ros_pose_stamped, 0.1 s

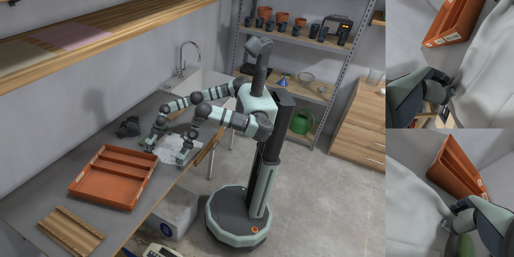R 643 -45 861, 2 0 -100, 71 70 2, 9, tips 13 31 102, 18 51 104, 3 53 104, -11 52 102. L 461 83 860, -3 2 -100, -69 -72 0, 0, tips 14 -40 98, 18 -50 103, 3 -53 103, -11 -54 102. Base. Camera 519 1221 2039, -8 -78 -62, -100 8 3
right_pose: {position: {x: 0.6428, y: -0.0451, z: 0.8609}, orientation: {x: 0.385, y: 0.923, z: 0.004, w: 0.012}}
right_gripper: {position: 0.0088}
right_thumb: {thumb_x: 0.0131, thumb_y: 0.0308, thumb_z: 0.1024}
right_index: {index_x: 0.0176, index_y: 0.0510, index_z: 0.1038}
right_middle: {middle_x: 0.0033, middle_y: 0.0533, middle_z: 0.1040}
right_ring: {ring_x: -0.0108, ring_y: 0.0520, ring_z: 0.1023}
left_pose: {position: {x: 0.4612, y: 0.0833, z: 0.8602}, orientation: {x: -0.928, y: 0.372, z: 0.015, w: 0.003}}
left_gripper: {position: 0.0000}
left_thumb: {thumb_x: 0.0141, thumb_y: -0.0404, thumb_z: 0.0985}
left_index: {index_x: 0.0182, index_y: -0.0499, index_z: 0.1030}
left_middle: {middle_x: 0.0033, middle_y: -0.0534, middle_z: 0.1031}
left_ring: {ring_x: -0.0107, ring_y: -0.0538, ring_z: 0.1019}
base: {forward: 0.0000, left: 0.0000, turn_left: 0.000}

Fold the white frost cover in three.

right_pose: {position: {x: 0.6405, y: -0.0484, z: 0.8558}, orientation: {x: 0.385, y: 0.923, z: 0.001, w: 0.010}}
right_gripper: {position: 0.0000}
right_thumb: {thumb_x: 0.0167, thumb_y: 0.0593, thumb_z: 0.0878}
right_index: {index_x: 0.0167, index_y: 0.0342, index_z: 0.0970}
right_middle: {middle_x: 0.0033, middle_y: 0.0455, middle_z: 0.1015}
right_ring: {ring_x: -0.0108, ring_y: 0.0502, ring_z: 0.1022}
left_pose: {position: {x: 0.4594, y: 0.0806, z: 0.8581}, orientation: {x: -0.928, y: 0.372, z: 0.017, w: 0.002}}
left_gripper: {position: 0.0001}
left_thumb: {thumb_x: 0.0168, thumb_y: -0.0572, thumb_z: 0.0891}
left_index: {index_x: 0.0170, index_y: -0.0365, index_z: 0.0975}
left_middle: {middle_x: 0.0034, middle_y: -0.0463, middle_z: 0.1011}
left_ring: {ring_x: -0.0107, ring_y: -0.0517, ring_z: 0.1019}
base: {forward: -0.0001, left: 0.0000, turn_left: 0.000}
